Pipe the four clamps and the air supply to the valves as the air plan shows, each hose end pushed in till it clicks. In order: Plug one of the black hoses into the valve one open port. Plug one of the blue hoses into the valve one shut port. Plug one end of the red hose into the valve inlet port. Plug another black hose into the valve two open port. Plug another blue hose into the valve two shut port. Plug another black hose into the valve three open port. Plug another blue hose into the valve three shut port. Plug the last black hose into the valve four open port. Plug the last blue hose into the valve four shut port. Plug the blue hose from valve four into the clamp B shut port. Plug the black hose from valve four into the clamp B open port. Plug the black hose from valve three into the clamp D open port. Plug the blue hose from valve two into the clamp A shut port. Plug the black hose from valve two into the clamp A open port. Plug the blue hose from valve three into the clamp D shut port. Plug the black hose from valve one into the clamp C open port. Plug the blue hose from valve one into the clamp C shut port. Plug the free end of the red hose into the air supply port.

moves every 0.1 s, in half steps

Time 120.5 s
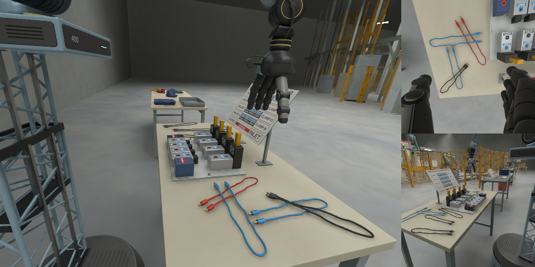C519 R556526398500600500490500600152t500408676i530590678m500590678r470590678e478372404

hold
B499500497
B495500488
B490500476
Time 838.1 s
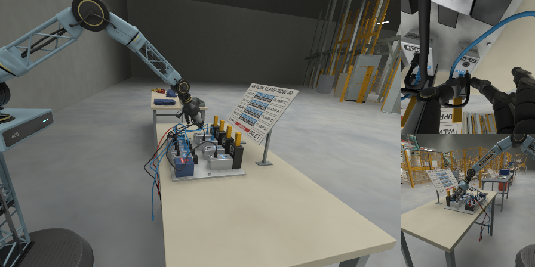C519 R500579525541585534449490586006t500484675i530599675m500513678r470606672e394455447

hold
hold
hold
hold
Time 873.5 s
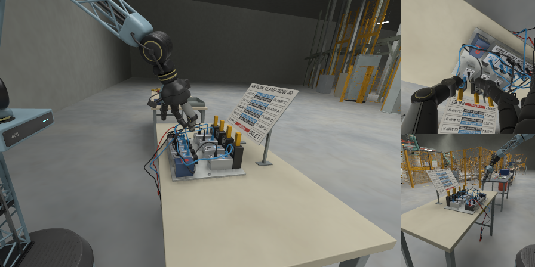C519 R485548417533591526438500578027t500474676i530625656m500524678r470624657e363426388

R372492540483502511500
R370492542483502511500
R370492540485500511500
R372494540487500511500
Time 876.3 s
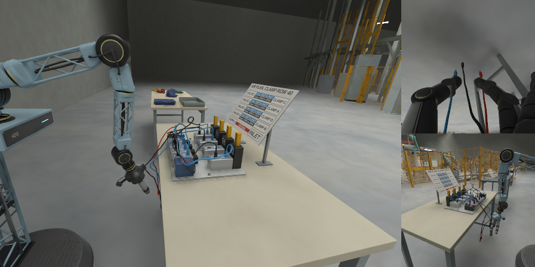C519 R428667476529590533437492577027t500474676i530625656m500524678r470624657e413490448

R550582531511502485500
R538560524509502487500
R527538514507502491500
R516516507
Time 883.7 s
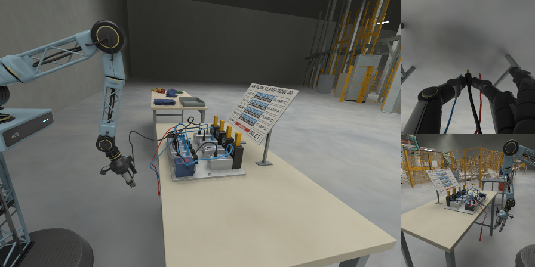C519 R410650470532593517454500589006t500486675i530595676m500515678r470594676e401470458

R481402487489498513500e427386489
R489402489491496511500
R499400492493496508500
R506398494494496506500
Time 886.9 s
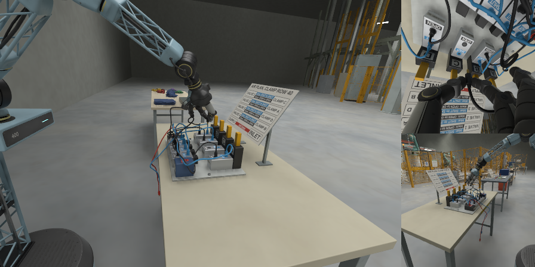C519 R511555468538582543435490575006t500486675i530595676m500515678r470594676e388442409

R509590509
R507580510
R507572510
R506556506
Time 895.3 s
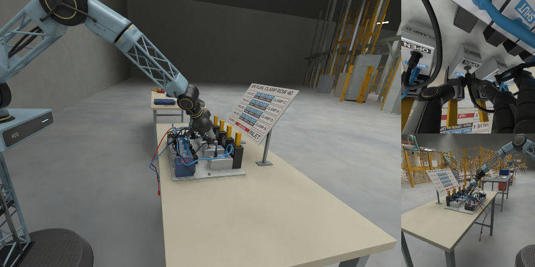C519 R513583470538581544435490575006t500486675i530596675m500515678r470594676e401458407

R504510504
R506508506
R506506506
R504506506
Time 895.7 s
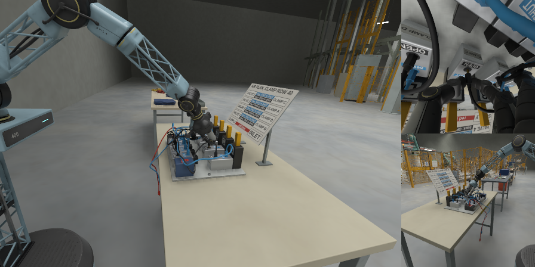C519 R515585471538582544435490575006t500486675i530597675m500515678r470594676e402459407

R502506504
R500506502
R500506500
R498510500
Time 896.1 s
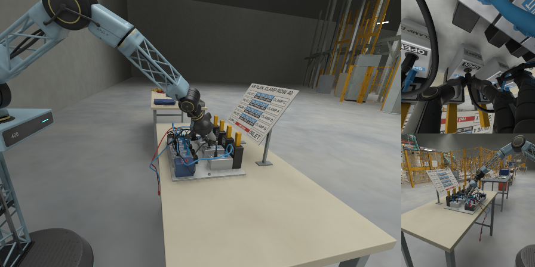C519 R515586471538581544435490575006t500486675i530597675m500515678r470594676e402460407

R498512498
hold
hold
hold
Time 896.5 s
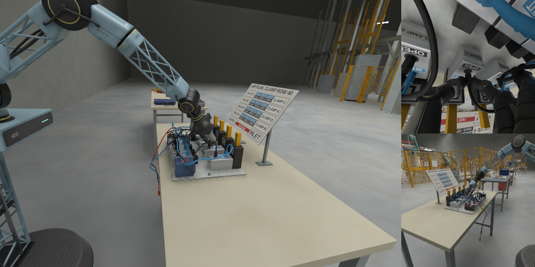C519 R515586471538581544435490575006t500486675i530597675m500515677r470594676e403460407

R500516502
R502526502
R502528502
R500530500
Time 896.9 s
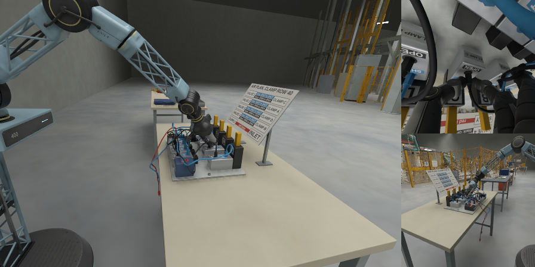C519 R515588471538581544435490575006t500486675i530597675m500515677r470594676e403462407

R500532500
R500526502
R500528502
hold
hold
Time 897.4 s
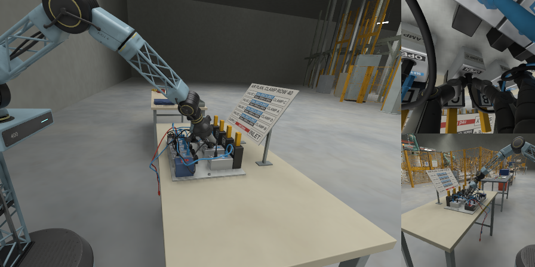C519 R515589471539581544435490575006t500486675i530597675m500515677r470594676e404462406

R500516502
R500506502
R500502502
R500498502
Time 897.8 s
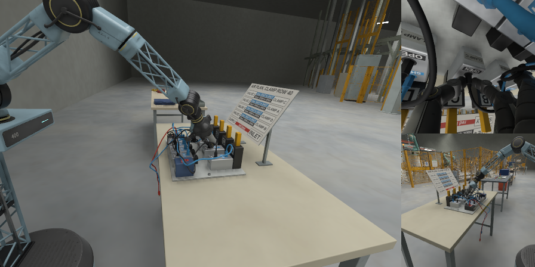C519 R515588471538581544435490575006t500486675i530597675m500515678r470594676e403462406

R500498502
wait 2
Rt500528485i500501500m500457473r500503499
R500498502498500500500t500513493i500512494m500475487r500512494
R500496502496500500500t500495499i500517490m500499498r500522488
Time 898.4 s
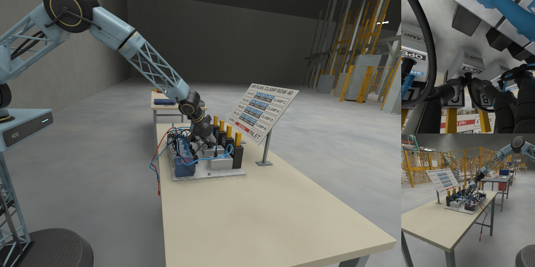C519 R515588471537582544435490575006t500485675i530601673m500515678r470598674e403462407

R500494500t500489501i500523484m500509501r500519489
R498482498498502500500t500489501i500518486m500510501r500519486
R492468493i500516487m500509501r500518485
R485448487498500500500t500496500i500510490m500503500r500516485
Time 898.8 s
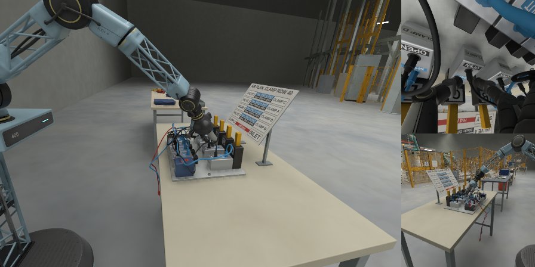C519 R514584470537583542435490576026t500475676i530625657m500524678r470621660e401458409

R480432473t500499500i500507494r500512488e462448498
R475416450m500498500r500509491
R468408432i500502498r500507493
R464410410i500500501m500499500r500505495
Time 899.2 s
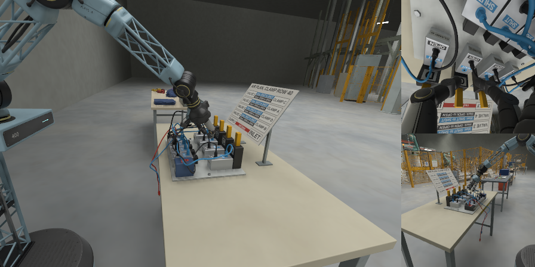C519 R509568460538583541436492576027t500474676i530629652m500524678r470630652e391446404

R461418396i500498502r500502497
R461432392502498502500i500495505r500501500
R461444398i500496504r500499501
R471458420504498500500i500501499r500499501e457474455
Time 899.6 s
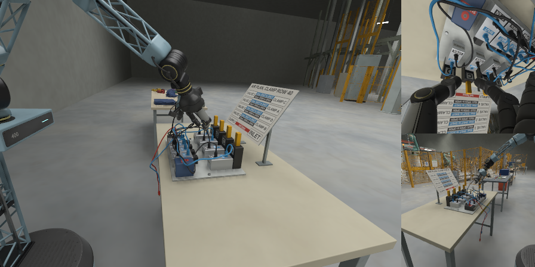C519 R501553438538583542435492576027t500474676i530624658m500524678r470631651e378435392

R481474447i500502498r500497503
R492488474
R497498492502500500500r500499500
hold
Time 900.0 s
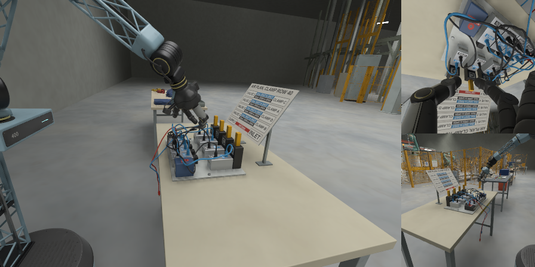C519 R498549431539581543435491575027t500474676i530623658m500524678r470625657e374433388

Rr500501499
Rr500504496
R496500502
R484498503496500502500r500504496
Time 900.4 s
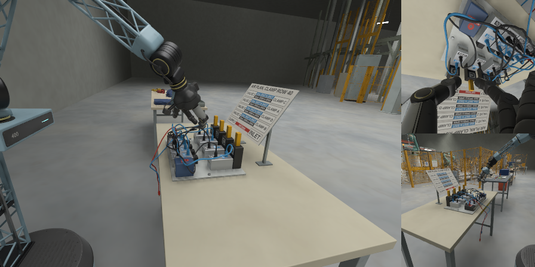C519 R498549431539581544435490575027t500474676i530623658m500524678r470622659e374433387

R466498506492502505500
R437496514491504509500
R409496518491506509500
R385494523489508509500
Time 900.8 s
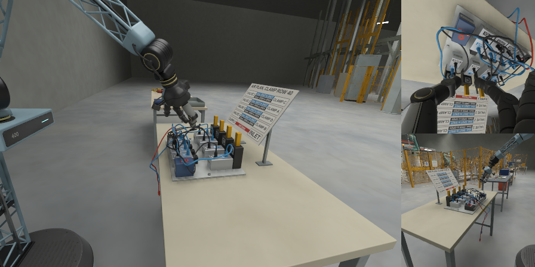C519 R488549433536585539437492577027t500474676i530623658m500524678r470622659e365426394

R369496525487508511500
R363496527487508513500
R363496527489508513500
R363496527491506513500
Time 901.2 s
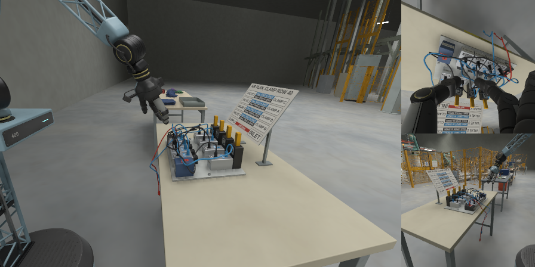C519 R457548439532591528443495582027t500474676i530623658m500524678r470622659e346414405

R365500527491506515500
R380514528493506514500
R396536531495508512500
R418566531495508512500
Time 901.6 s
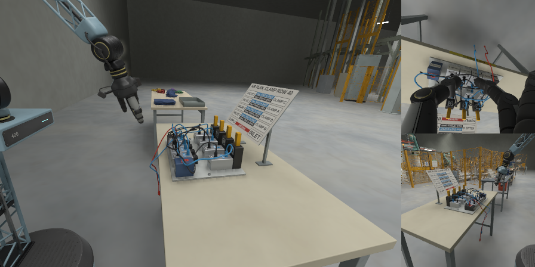C519 R430552445526594522448494585027t500474676i530623658m500524678r470622659e330408413

R438590536497508510500
R458612539497508508500
R466624538498508506500e598536530
R470628538498508504500
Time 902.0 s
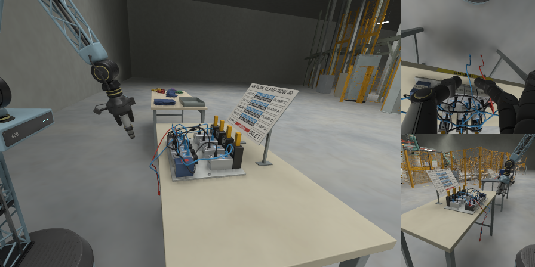C519 R420575453521596518454493589027t500474676i530623658m500524678r470622659e344413417

R470624536498508504500
R472618536498506504500
R472614534498508502500
R474612534498508502500
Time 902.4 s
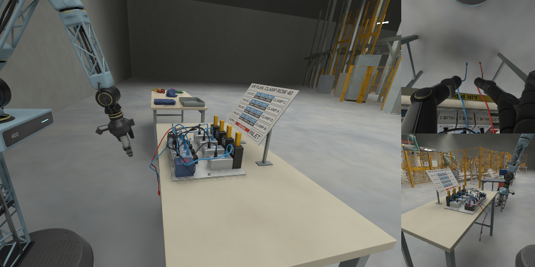C519 R414601460519597516460493591027t500474676i530623658m500524678r470622659e367426428

R476608534500508502500
R484606531500506500500
R496602530500506496500
R510598529501508492500e570592564
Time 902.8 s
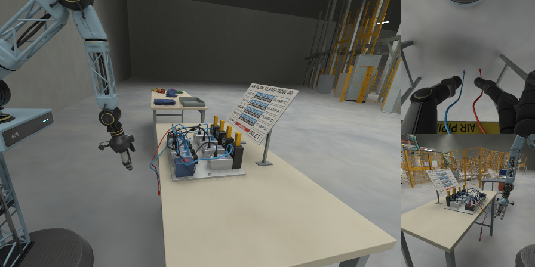C519 R410625467520597514465494593027t500474676i530623658m500524678r470622659e386444441

R532596528503508488500e561596572
R550596529505508484500e557602568
R566596530507510478500e550608567
R576594529508510475500e548612555
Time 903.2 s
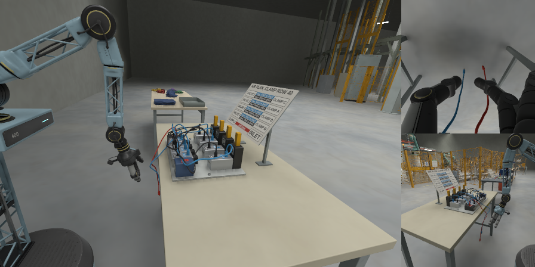C519 R418643473529595515470494595027t500474676i530623658m500524678r470622659e399466455

R578588527508508475500
R572580523511508477500
R559566520509506479500
R543546513507504486500
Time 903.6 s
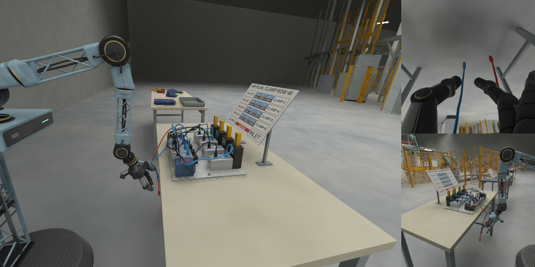C519 R435663479546587519475492597027t500474676i530623658m500524678r470622659e407488461

R527524508505502490500
R514508501
hold
R502498500500500500500
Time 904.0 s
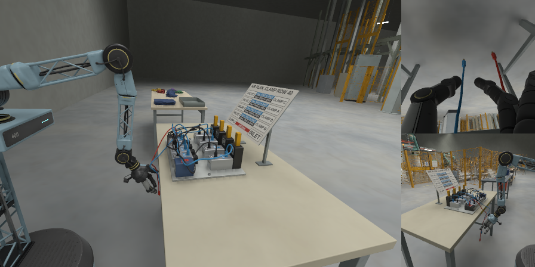C519 R439666480550584520476491597027t500474676i530623658m500524678r470622659e409493462

hold
hold
R502512498500496500500
R506526496500492500500
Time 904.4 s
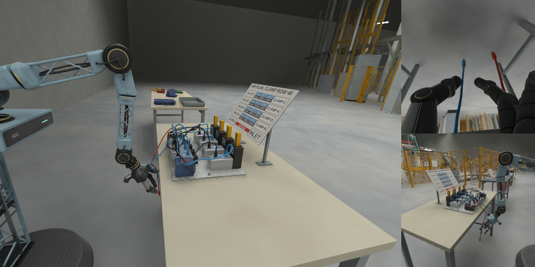C519 R439667480549585521475491596027t500474676i530623658m500524678r470622659e409493461

R512546493502488502500e526546468
R516560493502482502500e533562456
R517570491502480502500
R520568493502480502500
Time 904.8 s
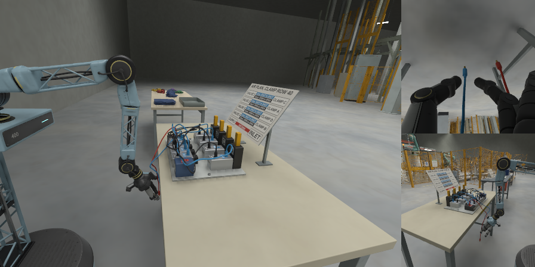C519 R442679479546585527464490593027t500474676i530623658m500524678r470622659e415505454

R524554498504486500500
R528536504504490500500
R531522510
R531512512
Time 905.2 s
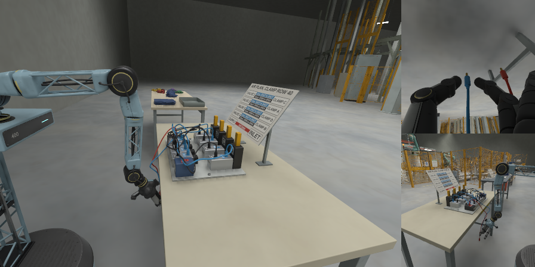C519 R447688479543584532456489589027t500474676i530623658m500524678r470622659e418515449

R523506511
R514502507
R506500504
hold
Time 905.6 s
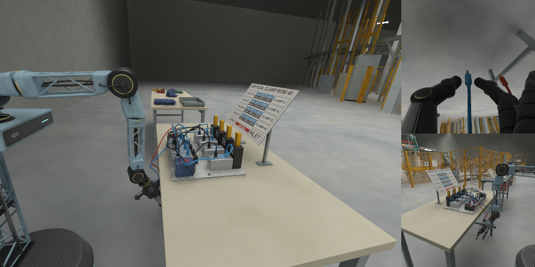C519 R452689481543585532456488589027t500474676i530623658m500524678r470622659e419516449

hold
hold
hold
hold
